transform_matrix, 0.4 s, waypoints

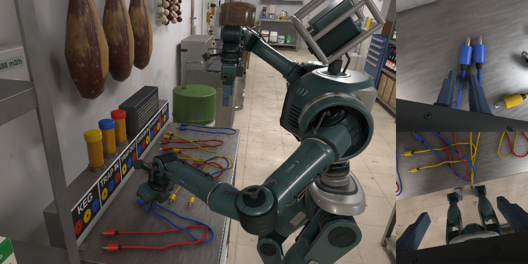R 352 -15 320, 0 0 -100, 0 -100 0, 110. L 558 245 16, 34 -22 -92, -54 -84 0, 20. Base. Camera 273 1003 647, 16 -90 -42, -98 -19 3
right matrix: 1.000 0.000 0.000 0.352 0.000 -1.000 0.000 -0.015 0.000 0.000 -1.000 0.320; gripper: 0.110
left matrix: 0.772 -0.537 0.340 0.558 -0.492 -0.844 -0.215 0.245 0.402 -0.001 -0.916 0.016; gripper: 0.020
base: 0.000 0.000 0.000

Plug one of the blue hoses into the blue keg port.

left gripper: 0.000
